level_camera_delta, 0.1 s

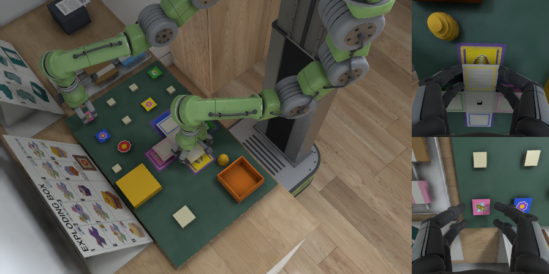R -441 1159 704, 0 100 0, 63 0 -77, 50, tips 18 -33 147, 18 33 147, -18 33 147, -18 -33 147. L -74 1185 564, 0 100 0, -77 0 -64, 62, tips 18 39 146, 18 -39 146, -18 -39 147, -18 39 147. Base. Camera 2085, -3 89 46, 100 3 0

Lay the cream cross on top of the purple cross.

R500500500500500500501t500499500i500500500m500500500r500500500 L501502499500500500485t500497500i500505499m500504500r500496499 B500500500
